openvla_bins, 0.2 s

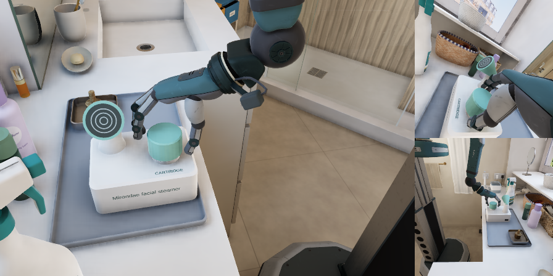R -71 1 572, -29 81 50, -94 -33 0, 71, tips 15 3 124, 24 90 125, 7 90 125. Base. Camera 1344, 4 -75 -66

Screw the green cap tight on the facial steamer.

128 127 127 128 128 128 190 128 128 128 128 128 128 128 128 128 128 128 128
